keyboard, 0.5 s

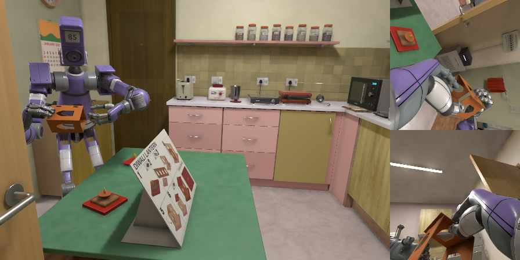R -607 212 1072, 99 1 13, 7 -87 -49, 0, tips 16 39 124, 21 49 125, 4 49 125, -13 48 121. L -460 222 1134, -99 -5 -14, -10 -51 86, 33, tips 15 -23 124, 21 -71 125, 4 -71 125, -12 -71 122. Base. Camera 1303, 1 25 97, 100 -2 0

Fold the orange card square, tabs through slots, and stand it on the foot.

L> x1 B 52 -85 8.6
